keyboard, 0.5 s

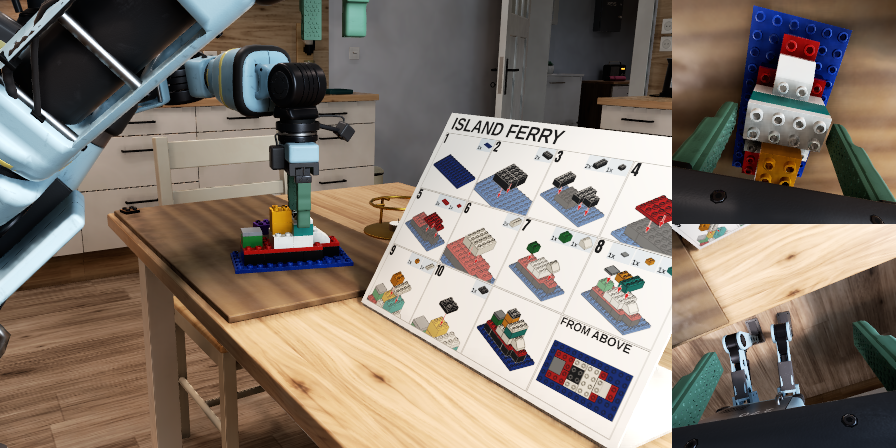R -5 -30 665, 0 100 0, 35 0 -94, 110. L -60 250 1047, 0 100 0, 22 0 -97, 76. Base. Camera 341, 0 25 97, 100 0 0

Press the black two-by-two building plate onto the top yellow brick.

L> a19 r42 w16 q1 x29
